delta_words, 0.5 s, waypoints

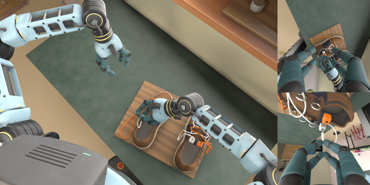R -36 819 247, -72 69 8, -14 -4 -99, 0, tips 19 -9 131, 19 6 132, -19 5 132, -19 -6 132. L -121 680 387, 14 97 -20, 83 0 56, 40, tips 18 28 131, 19 -28 131, -19 -28 131, -19 28 131. Base. Camera 1025, -6 92 38, 100 6 0

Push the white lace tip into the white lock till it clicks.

R right 1 down 6 tipnear 1 tipleft 1t500512495i500482491m500483491r500518491 L tipaway 0 open 1i500500500m500500500r500500500 B500500500
